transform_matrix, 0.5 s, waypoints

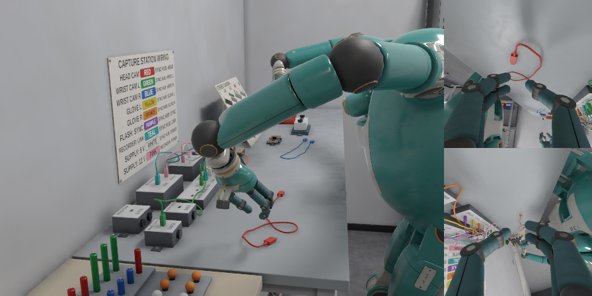R 415 -308 1005, -12 74 -67, -97 7 25, 23, tips 0 -21 145, 12 19 147, -12 19 147. L 385 388 891, -27 -53 -80, 94 -34 -9, 24, tips 0 21 145, 12 -20 147, -12 -20 146. Base. Camera 201 1360 1275, 25 -94 -24, -97 -25 -3
right matrix: -0.225 -0.967 -0.118 0.415 -0.674 0.067 0.736 -0.308 -0.703 0.245 -0.667 1.005; gripper: 0.023; thumb: 0.000 -0.021 0.145; index: 0.012 0.019 0.147; middle: -0.012 0.019 0.147
left matrix: 0.220 0.938 -0.270 0.385 0.778 -0.335 -0.531 0.388 -0.588 -0.093 -0.803 0.891; gripper: 0.024; thumb: 0.000 0.021 0.145; index: 0.012 -0.020 0.147; middle: -0.012 -0.020 0.146
base: 0.000 0.000 0.000

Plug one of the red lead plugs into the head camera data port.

right matrix: -0.225 -0.967 -0.119 0.415 -0.674 0.067 0.736 -0.308 -0.703 0.246 -0.667 1.005; thumb: 0.000 -0.020 0.145; middle: -0.012 0.020 0.147
left matrix: -0.006 0.937 -0.349 0.366 0.716 -0.240 -0.655 0.387 -0.698 -0.254 -0.670 0.852; thumb: 0.000 0.022 0.146
